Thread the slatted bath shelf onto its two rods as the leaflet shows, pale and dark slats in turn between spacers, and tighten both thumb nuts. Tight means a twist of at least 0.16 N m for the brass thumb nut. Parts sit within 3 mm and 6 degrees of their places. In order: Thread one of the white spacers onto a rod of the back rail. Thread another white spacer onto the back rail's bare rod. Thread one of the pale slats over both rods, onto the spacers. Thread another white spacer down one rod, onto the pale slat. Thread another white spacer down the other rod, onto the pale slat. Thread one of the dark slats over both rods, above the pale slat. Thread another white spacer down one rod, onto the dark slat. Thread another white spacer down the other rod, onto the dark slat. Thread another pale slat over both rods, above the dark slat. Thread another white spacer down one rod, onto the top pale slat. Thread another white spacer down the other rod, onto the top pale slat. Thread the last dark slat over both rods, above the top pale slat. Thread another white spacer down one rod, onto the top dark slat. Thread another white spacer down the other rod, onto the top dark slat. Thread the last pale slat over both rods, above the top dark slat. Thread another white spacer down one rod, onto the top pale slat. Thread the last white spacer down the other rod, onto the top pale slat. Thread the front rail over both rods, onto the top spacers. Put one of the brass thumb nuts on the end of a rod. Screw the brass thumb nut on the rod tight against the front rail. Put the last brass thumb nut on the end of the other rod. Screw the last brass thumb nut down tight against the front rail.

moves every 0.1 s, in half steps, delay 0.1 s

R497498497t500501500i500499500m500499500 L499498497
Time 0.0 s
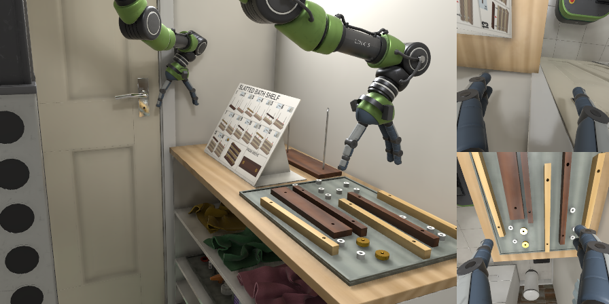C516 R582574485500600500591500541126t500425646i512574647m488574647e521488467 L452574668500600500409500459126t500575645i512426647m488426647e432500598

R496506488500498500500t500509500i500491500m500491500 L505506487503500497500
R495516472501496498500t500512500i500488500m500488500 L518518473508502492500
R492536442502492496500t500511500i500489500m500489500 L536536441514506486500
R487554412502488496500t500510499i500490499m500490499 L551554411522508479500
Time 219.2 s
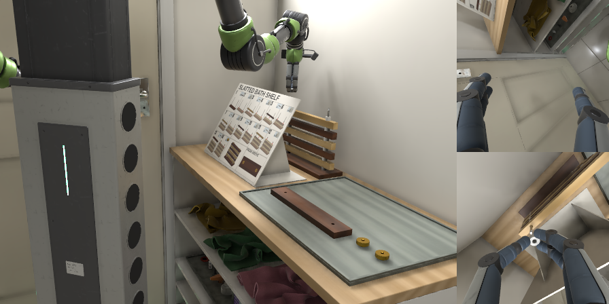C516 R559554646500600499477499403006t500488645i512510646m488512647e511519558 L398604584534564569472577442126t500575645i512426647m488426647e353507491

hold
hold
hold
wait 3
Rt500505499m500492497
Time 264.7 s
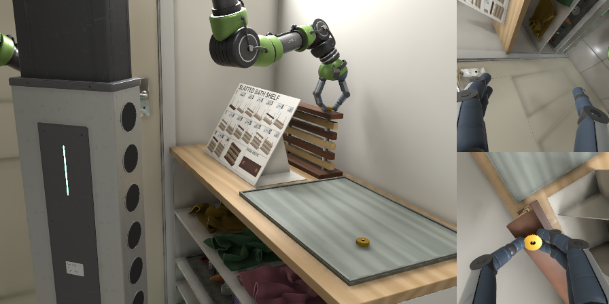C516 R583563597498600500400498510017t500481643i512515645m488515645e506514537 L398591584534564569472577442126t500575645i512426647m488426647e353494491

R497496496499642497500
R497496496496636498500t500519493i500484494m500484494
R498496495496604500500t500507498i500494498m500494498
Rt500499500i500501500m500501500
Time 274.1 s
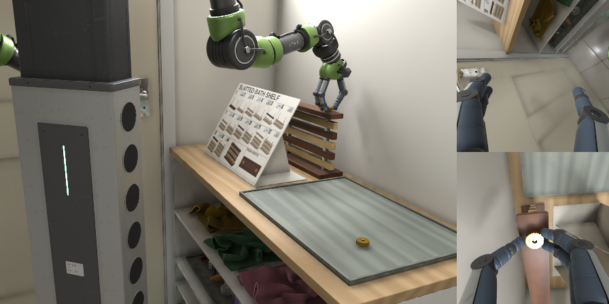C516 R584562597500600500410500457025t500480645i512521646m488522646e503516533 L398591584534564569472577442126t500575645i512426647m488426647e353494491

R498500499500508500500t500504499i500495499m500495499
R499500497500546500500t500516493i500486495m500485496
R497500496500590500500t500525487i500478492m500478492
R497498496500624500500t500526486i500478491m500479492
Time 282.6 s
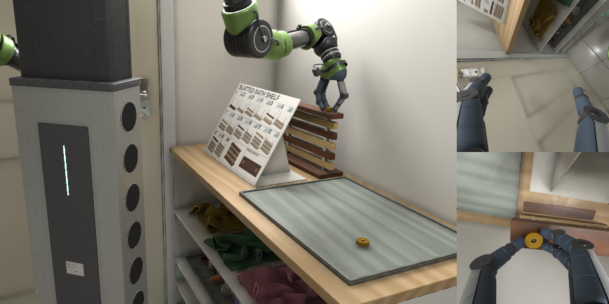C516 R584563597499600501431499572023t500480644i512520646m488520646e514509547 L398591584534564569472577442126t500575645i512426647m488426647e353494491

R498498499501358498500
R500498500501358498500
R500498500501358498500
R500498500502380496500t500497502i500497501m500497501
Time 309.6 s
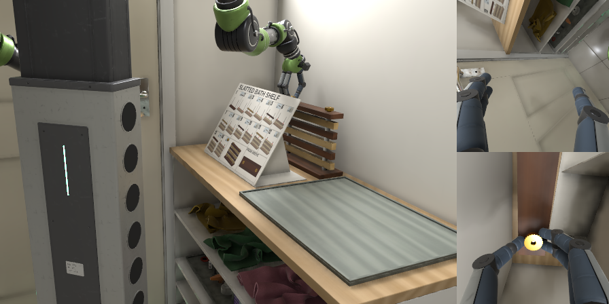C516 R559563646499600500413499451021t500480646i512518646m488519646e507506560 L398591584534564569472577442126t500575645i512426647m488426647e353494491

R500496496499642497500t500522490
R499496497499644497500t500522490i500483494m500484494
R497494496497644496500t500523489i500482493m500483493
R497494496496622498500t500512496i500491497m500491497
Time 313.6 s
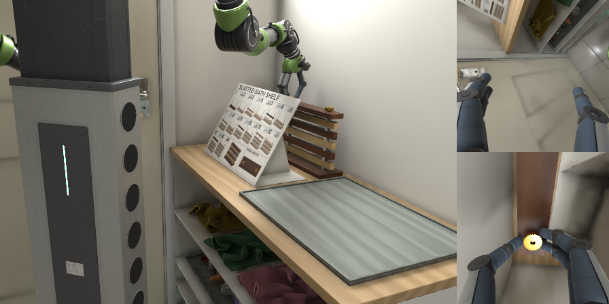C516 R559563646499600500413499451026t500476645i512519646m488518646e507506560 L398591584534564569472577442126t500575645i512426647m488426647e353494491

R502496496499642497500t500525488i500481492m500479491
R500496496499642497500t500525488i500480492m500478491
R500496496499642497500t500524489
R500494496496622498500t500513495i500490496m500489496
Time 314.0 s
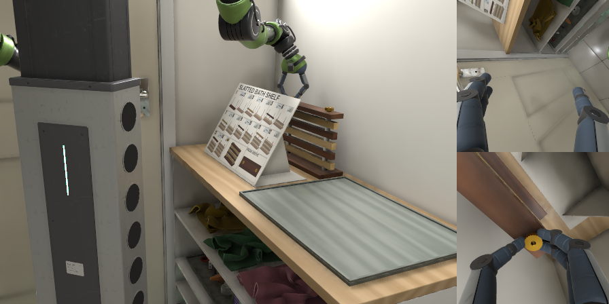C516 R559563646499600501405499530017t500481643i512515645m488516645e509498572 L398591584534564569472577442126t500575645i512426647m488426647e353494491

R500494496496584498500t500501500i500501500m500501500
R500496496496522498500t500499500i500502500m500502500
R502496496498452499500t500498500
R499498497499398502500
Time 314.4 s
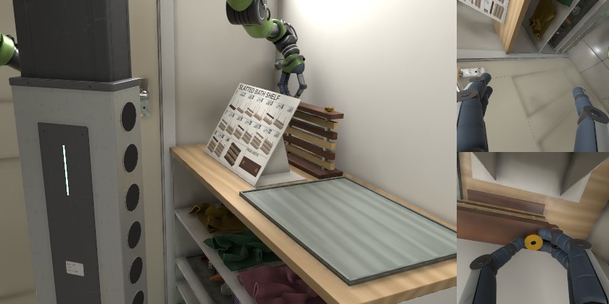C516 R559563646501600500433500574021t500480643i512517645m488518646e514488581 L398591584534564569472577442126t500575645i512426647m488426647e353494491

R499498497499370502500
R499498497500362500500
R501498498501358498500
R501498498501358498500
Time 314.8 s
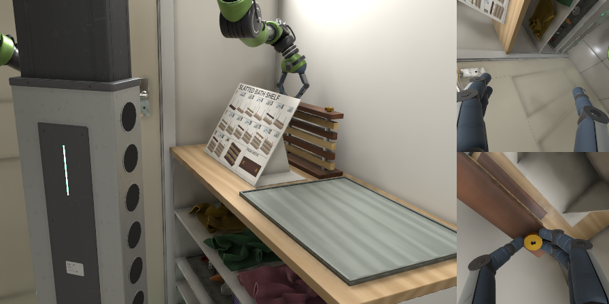C516 R559563646499600500402499518023t500478643i512518645m488518646e509499570 L398591584534564569472577442126t500575645i512426647m488426647e353494491

R500498500504358497500
R502496501504384497500t500501499
R502496501504428497500
hold
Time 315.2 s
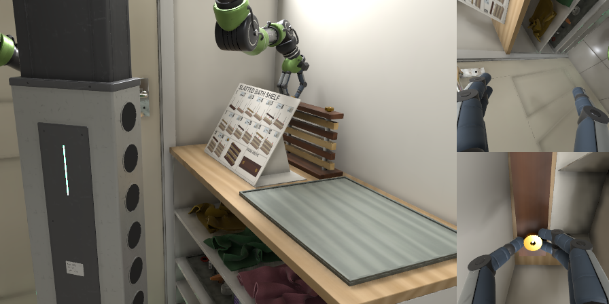C516 R559563646500600499418499442023t500478643i512517645m488518646e507506559 L398591584534564569472577442126t500575645i512426647m488426647e353494491

R498498499503490499500m500500499
hold
hold
R500498500t500498503i500503501m500503501
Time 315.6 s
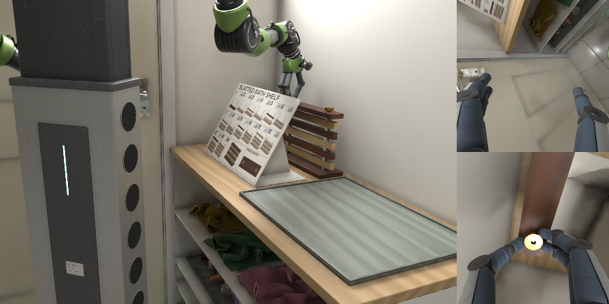C516 R559562646501600500427501431022t500479643i512518645m488519645e507507557 L398591584534564569472577442126t500575645i512426647m488426647e353494491

Rt500499503
Rt500505499i500494499m500495499
R498500499499508502500t500518493i500484495m500484495
R498500499499546502500t500527487i500476491m500476491
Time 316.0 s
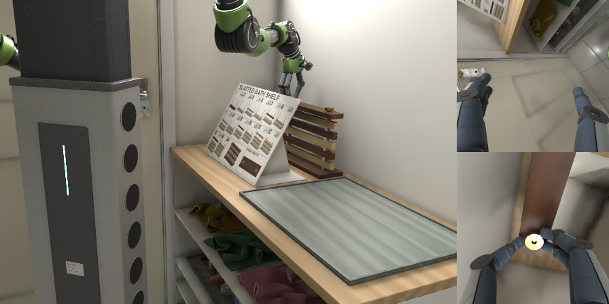C516 R559562647500600500427500431021t500480644i512518646m488519645e507507558 L398591584534564569472577442126t500575645i512426647m488426647e353494491

R499498497500590500500t500523489i500478491m500479492
R499498497500622500500t500524489i500478491m500479492
R499498497501636498500m500480492
R499498497499642497500t500524488i500479491
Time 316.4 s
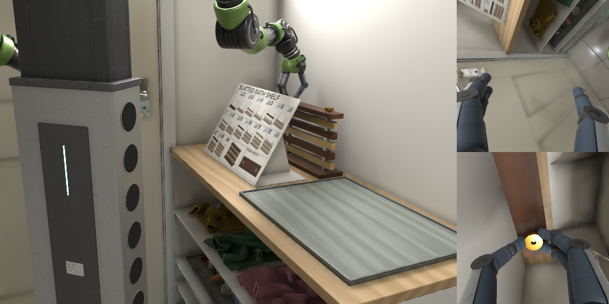C516 R559563646499600500403499475017t500482643i512516645m488516645e507505562 L398591584534564569472577442126t500575645i512426647m488426647e353494491

R499498497499642497500
R499498497497640496500
R499496497496628498500t500519492i500484494m500485494
R500496496496594498500t500506498i500494498m500495498
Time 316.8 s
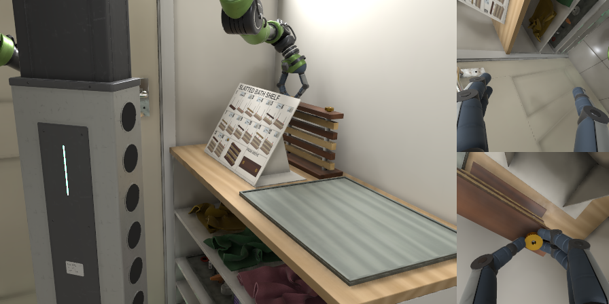C516 R559563646500600501416499554017t500482643i512516645m488516645e510495575 L398591584534564569472577442126t500575645i512426647m488426647e353494491

R500496496498548499500t500499500i500501500m500501500
R499498497500478500500t500498500i500502500m500502500
R501498498500420500500t500498500i500502500m500502500
R501498498500380500500
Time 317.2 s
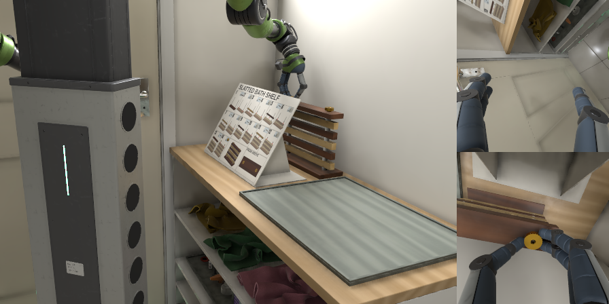C516 R559563646500600500427500568022t500479644i512518646m488518645e514488581 L398591584534564569472576442126t500575645i512426647m488426647e353494491

R499498497500364500500
R499498497501360498500
R501498498501358498500
R500498500501358498500
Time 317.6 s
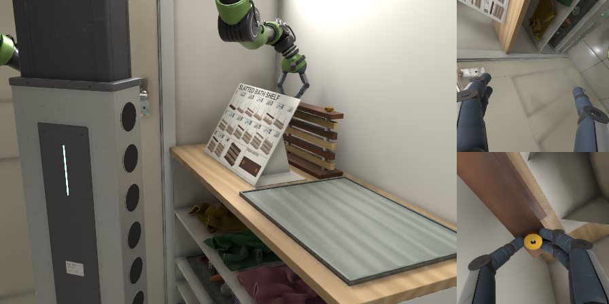C516 R559563646499600500400499497024t500478644i512519646m488519646e508500569 L398591584534564569472577442126t500575645i512426647m488426647e353494491

R500498500502364496500t500500502i500497501m500498501
R500498500504398497500t500498502
Rt500496502m500497501
R501498498503516499500t500508497i500493497m500494498
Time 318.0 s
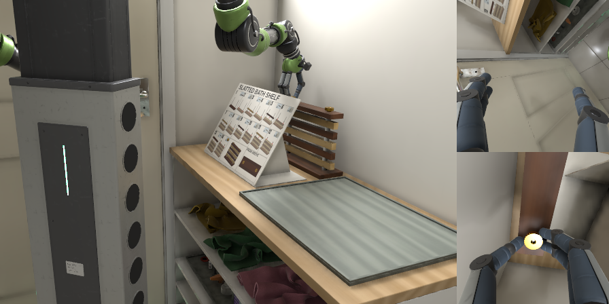C516 R559562647500600499426500433024t500477645i512519647m488518647e507506559 L398591584534564569472577442126t500575645i512426647m488426647e353494491

R499500497502578501500t500521492i500484493m500486494
R501498498500620500500t500529486i500478489m500479490
R501498498500636500500t500525488i500480491m500481491
R501496498499642497500t500526488i500479491m500479491
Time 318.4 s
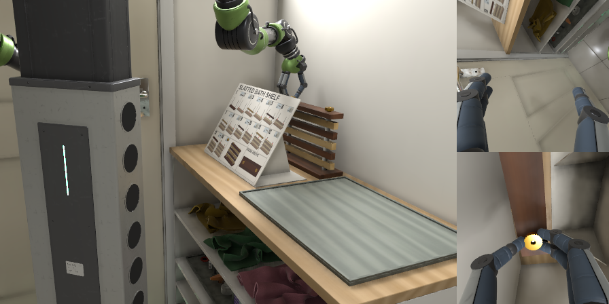C516 R559563646499600500405499468017t500481643i512515645m488516645e507505561 L398591584534564569472577442126t500575645i512426647m488426647e353494491

R500496496499644497500t500525488i500478491
R500496496499644497500
R500496496497638496500t500519492i500483494m500484494
R500494496496604498500t500507498i500494498m500494498
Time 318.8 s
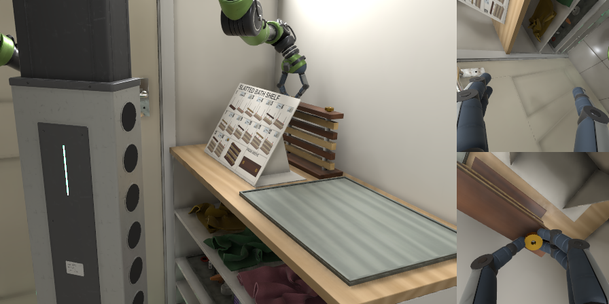C516 R559563646499600501413499548017t500482643i512515646m488516645e510496574 L398591584534564569472577442126t500575645i512426647m488426647e353494491

Rt500499500i500501500m500501500
R499496497498486499500t500498500i500502500m500502500
R501498498500424500500t500498500i500502500m500502500
R499498497500382500500
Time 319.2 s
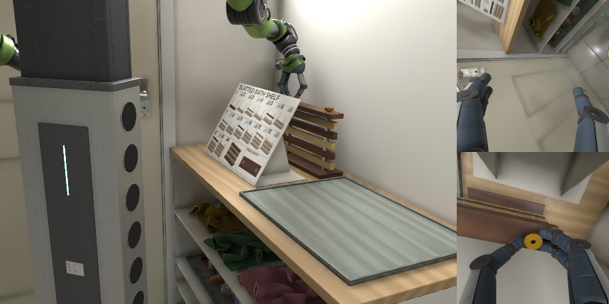C516 R559563647500600500427500568022t500479644i512518646m488518646e514488581 L398591584534564569472576442126t500575645i512426647m488426647e353494491

R499498497500366500500
R499498497501360498500i500500499
R501498498501358498500
R500498500502358496500
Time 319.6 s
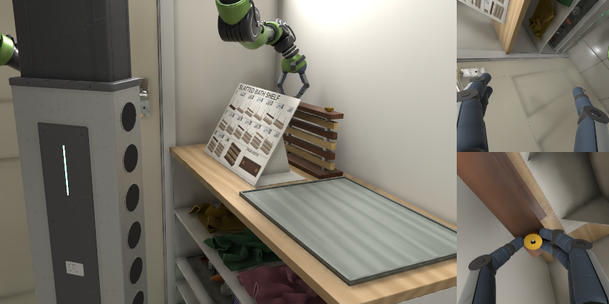C516 R559563646499600500400499497024t500478644i512519646m488519646e508500569 L398591584534564569472577442126t500575645i512426647m488426647e353494491

R500498500502366496500t500497502i500497501m500498501
R500498500504398497500t500503500i500497500m500497500
Rt500515495i500489496m500489496
R501498498503516499500t500526488i500481491m500481491
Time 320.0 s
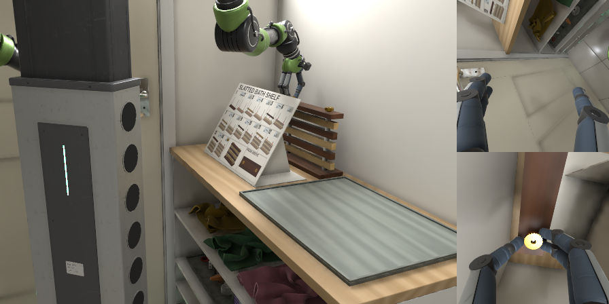C516 R559563647500600499426500433022t500478645i512518646m488518646e507506559 L398591584534564569472577442126t500575645i512426647m488426647e353494491

R502498496502578501500t500524488i500479491m500480491
R500498496500620500500t500525488i500478491m500479491
R500496496500636500500
R500496496499640497500
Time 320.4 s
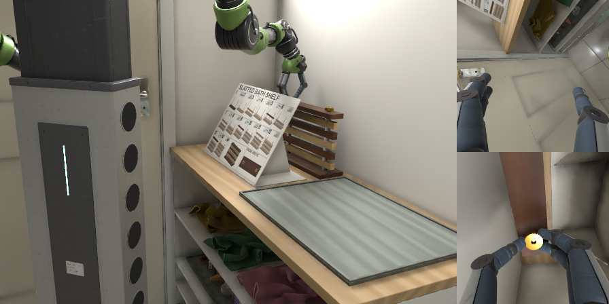C516 R559563647499600500405499469017t500482643i512516645m488516645e507505561 L398591584534564569472577442126t500575645i512426647m488426647e353494491

R500496496499642497500
R498496495499642497500
R498496495499636497500t500518492i500484494m500484494
R498496495498604499500t500506498i500494498m500494498
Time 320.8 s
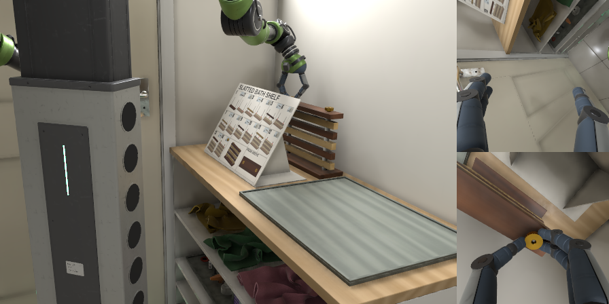C516 R559563646500600501413499549017t500482643i512516645m488516645e510496574 L398591584534564569472577442126t500575645i512426647m488426647e353494491

Rt500499500i500501500m500501500
R499496497498484499500t500498500i500502500m500502500
R499496497500422500500t500498500i500502500m500502500
R499498497500380500500
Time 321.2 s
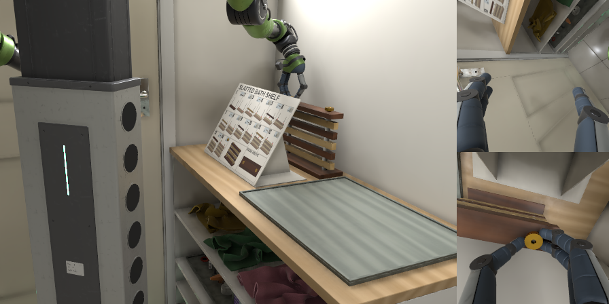C516 R559563646500600500427500569022t500479643i512519646m488518646e514488581 L398591584534564569472576442126t500575645i512426647m488426647e353494491

R501496498500364500500
R500498500501360498500
R502498501501358498500
R499498502504358497500
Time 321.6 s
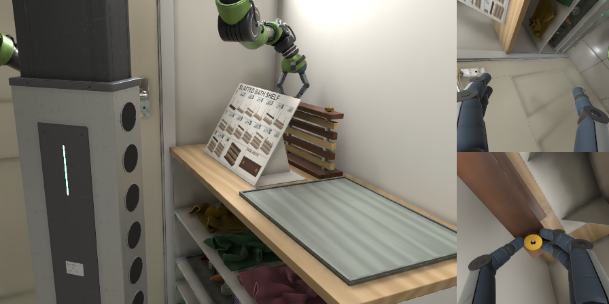C516 R559563646499600499400499498024t500478644i512519646m488519646e508500569 L398591584534564569472577442126t500575645i512426647m488426647e353494491

R499496502504366497500
R502496501504404497500t500501500
Rt500502499
hold
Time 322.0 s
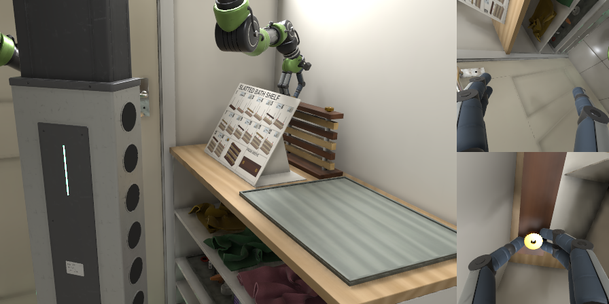C516 R559562647500600499425500434024t500479644i512520646m488519646e507506559 L398591584534564569472577442126t500575645i512426647m488426647e353494491

Rt500502500
hold
Rm500499499
Rt500500503i500502501m500502501
Rt500500502
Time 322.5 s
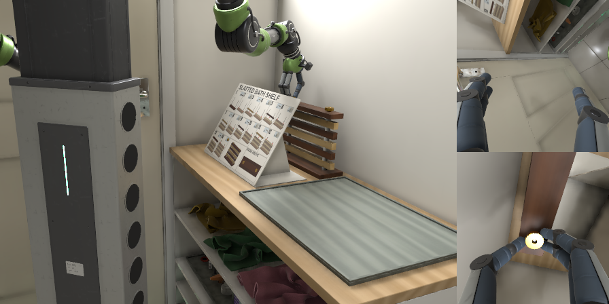C516 R559562647500600500427500431023t500480644i512521646m488520646e507507558 L398591584534564569472577442126t500575645i512426647m488426647e353494491

Rt500501502
Rt500504498i500495499m500496499
R499498497500524500500t500516493i500486495m500486495
R498498495500568500500t500501500i500495500m500495500
R498498495500608500500t500510497i500494498m500493498
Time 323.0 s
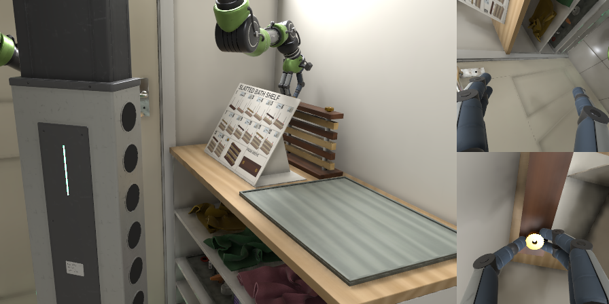C516 R559563647500600500423500437019t500483644i512518646m488519646e507507558 L398591584534564569472577442126t500575645i512426647m488426647e353494491

R500498496500632500500t500520491i500486495m500486495
R499498497499640497500t500528486i500482492m500481492
R499498497499642497500t500524488i500484494m500483493
R499496497499640497500t500523490
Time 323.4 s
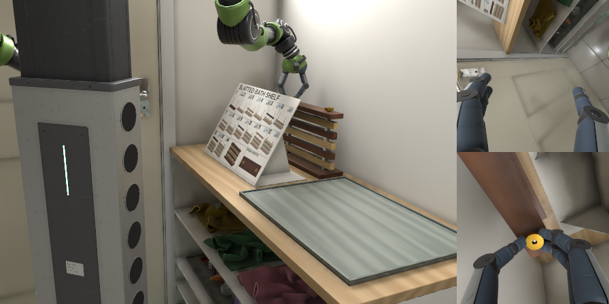C516 R560563646499600500400499506017t500483644i512518646m488518646e508502567 L398591584534564569472577442126t500575645i512426647m488426647e353494491

R497496496498636499500t500522490
R497496496498612499500t500512495i500492497m500491497
R497496496496574498500t500500499i500499500m500500501
R498496499498512499500t500499500i500501500m500501500
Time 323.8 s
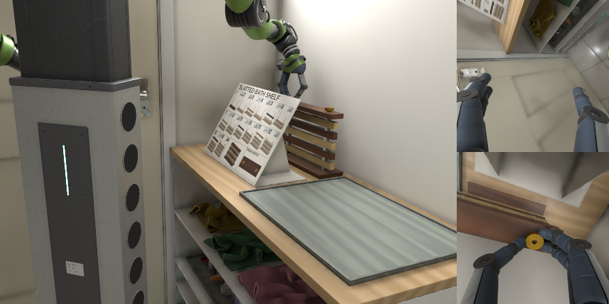C516 R559563646500600501430500571018t500483644i512518646m488518646e513490580 L398591584534564569472577442126t500575645i512426647m488426647e353494491

R500496500499446502500t500498500i500503500m500502500
R500498500499396502500t500498500i500503500m500503500
R499498497500370500500m500503500
R499498497501362498500
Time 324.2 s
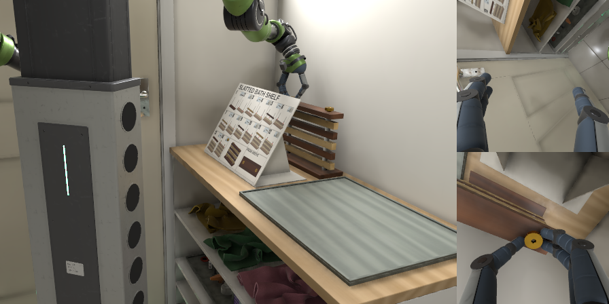C516 R559563647499600500412499547025t500479645i512521646m488521646e512492578 L398591584534564569472577442126t500575645i512426647m488426647e353494491

R499498497501358498500
R500498500501358498500
R500498500503358499500
R502498501504380497500t500498501i500496500m500496500
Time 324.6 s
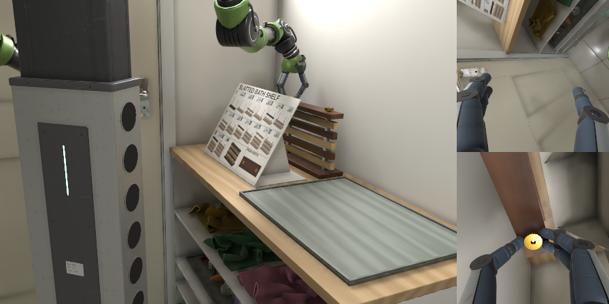C516 R559563647499600499406499467026t500479645i512521646m488522646e507503564 L398591584534564569472577442126t500575645i512426647m488426647e353494491

R502496501504418497500
R501496498504480497500m500496501
R499498497502548501500t500502500i500499500m500499500
R497500496502602501500t500512496i500492497m500492497
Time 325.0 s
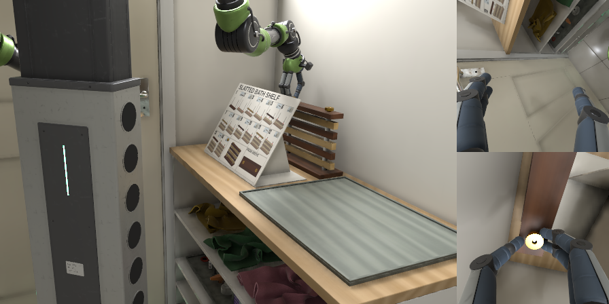C516 R559562647500600500426500433025t500477645i512519646m488519647e507507558 L398591584534564569472577442126t500575645i512426647m488426647e353494491

R499500497500630500500t500522491i500484494m500484493
R501498498499640497500t500528486i500479491m500478490
R501496498499642497500t500526487i500481492m500480491
R499496497499642497500t500526487i500480492m500479491
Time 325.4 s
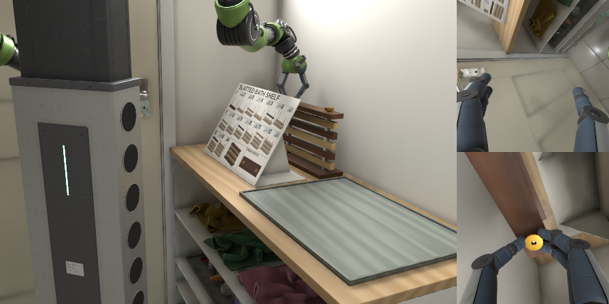C516 R559563646499600500400499499017t500482644i512516645m488517645e507502565 L398591584534564569472577442126t500575645i512426647m488426647e353494491

R499494497499642497500t500525488
R499494497497622496500t500513495i500490496m500489496
R499494497496586498500t500501500i500501500m500500501
R501494498498524499500t500499500i500502500m500501500
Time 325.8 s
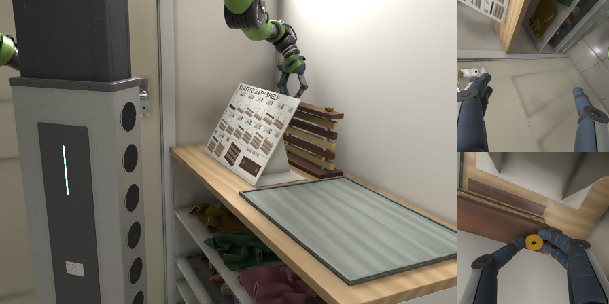C516 R559563646500600501427500569018t500482644i512516645m488517646e512491579 L398591584534564569472577442126t500575645i512426647m488426647e353494491

R501496498500452500500t500498500i500502500m500503500
R501498498499398502500
R499498497500370500500
R499496497500362500500
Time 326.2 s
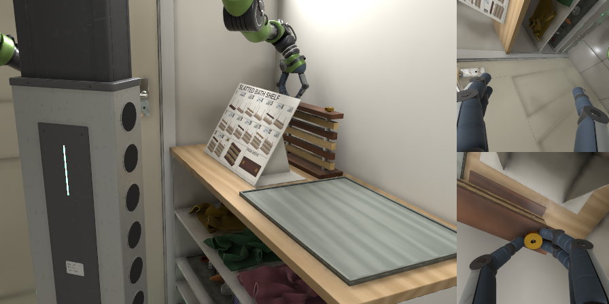C516 R559563647499600500412499547024t500479644i512519646m488520646e511493577 L398591584534564569472577442126t500575645i512426647m488426647e353494491

R499498497501360498500
R500498500501358498500t500500499
R500498500502358496500
R502498501504380497500t500497502i500497501m500497501
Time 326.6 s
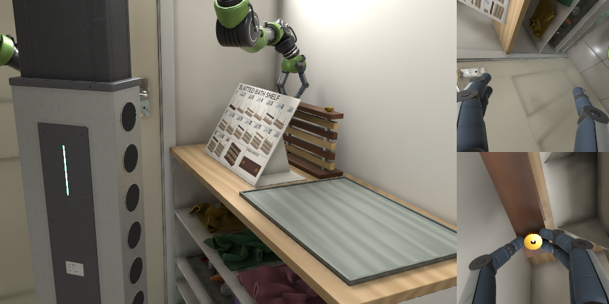C516 R559563647499600499406498467024t500478644i512519646m488520646e507503564 L398591584534564569472577442126t500575645i512426647m488426647e353494491

R503496499504418497500t500496502
R501498498503480499500i500502501m500496501
R499498497502548501500t500505499i500496499m500497499
R499500497500602500500t500517494i500487495m500488495
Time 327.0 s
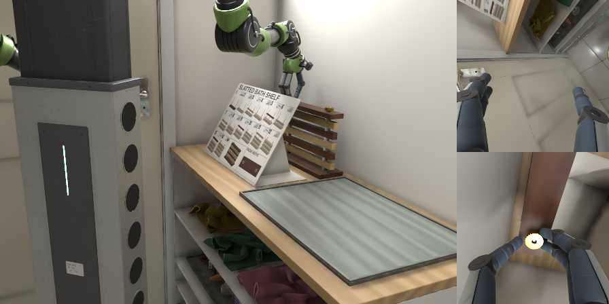C516 R559562647500600500426500433027t500475645i512520647m488519647e507507558 L398591584534564569472577442126t500575645i512426647m488426647e353494491

R501500498500630500500t500527488i500479491m500480491
R501498498499640497500t500525487i500480491m500480490
R501496498499642497500t500525488i500479491m500478491
R500496496499642497500
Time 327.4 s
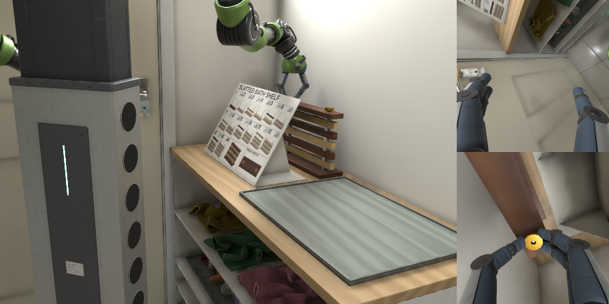C516 R559563646499600500400499499017t500482643i512516645m488516645e507502565 L398591584534564569472577442126t500575645i512426647m488426647e353494491

R500496496499642497500
R500494496497622496500t500513495i500489496m500489496
R500494496496586498500t500501500i500500501m500500499
R502496496496524498500t500499500i500501500m500501500
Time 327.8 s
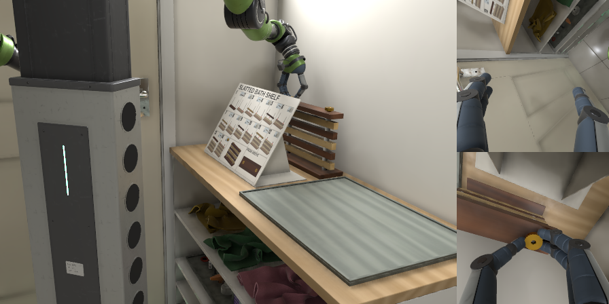C516 R559563646500600501427499568018t500481643i512516646m488516646e512491579 L398591584534564569472577442126t500575645i512426647m488426647e353494491

R501496498497452501500t500498500i500502500m500502500
R501498498499398502500
R499498497500370500500
R500498496501362498500i500499499
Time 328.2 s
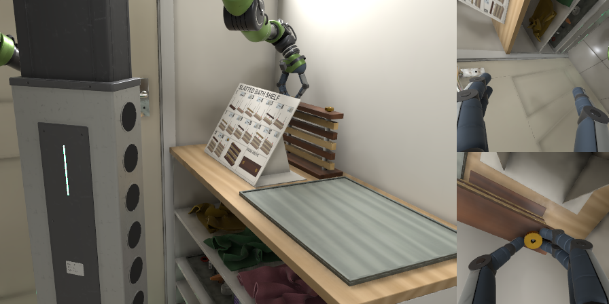C516 R559563647499600500411499546023t500479644i512519646m488518646e512492578 L398591584534564569472577442126t500575645i512426647m488426647e353494491

R499498497501360498500
R500498500501360498500
R500498500503358499500
R502498501504384497500
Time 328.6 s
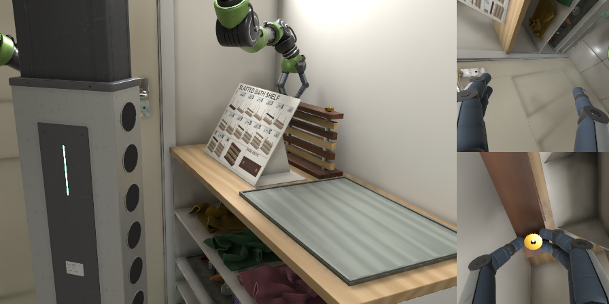C516 R559563647499600499406499467023t500479644i512518645m488519646e507503564 L398591584534564569472577442126t500575645i512426647m488426647e353494491

R502496501504428497500
hold
R500498500503490499500t500502499
Rm500499499
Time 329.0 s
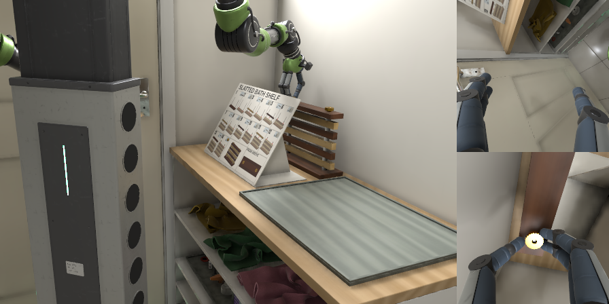C516 R559562647501600500427500431024t500479643i512520646m488520646e507507558 L398591584534564569472577442126t500575645i512426647m488426647e353494491

R499498497t500502500
R499498497i500498500
hold
Rt500495502i500502501m500502501
Rt500506499i500494499m500494499
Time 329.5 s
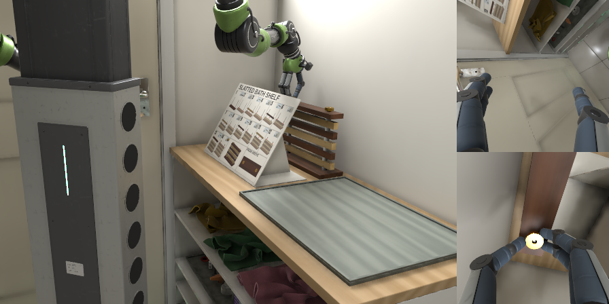C516 R559562647501600500428501431022t500480643i512520646m488520646e507507558 L398591584534564569472577442126t500575645i512426647m488426647e353494491

Rt500517493i500485494m500485495
Rt500526487i500478491m500478491
R499498497500508500500t500523488
R499498497499546502500t500524489i500479492m500479492
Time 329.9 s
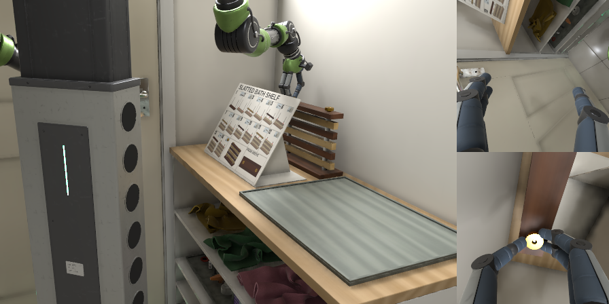C516 R559563647500600500427501431017t500483643i512517645m488518645e507507558 L398591584534564569472577442126t500575645i512426647m488426647e353494491

R498498495499590502500t500523489m500479491
R498498495500622500500
R498498495499638497500
R500498496499642497500
